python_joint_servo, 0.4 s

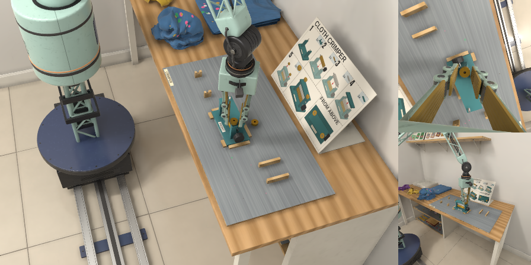R joints 56 50 99 0 30 -115, 483 -670 128, 0 -1 -100, -86 51 0, 34. Torso joints 221. Base. Camera -24 -1633 1385, 23 58 -78, 94 -35 2
arm.servo_j([0.975, 0.879, 1.730, -0.007, 0.527, -2.008])
arm.gripper.move(0.034)
torso.move(0.221)
base.move(0.000, 0.000, 0.000)

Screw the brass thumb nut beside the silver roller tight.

arm.servo_j([0.977, 0.879, 1.730, 0.002, 0.527, -2.683])
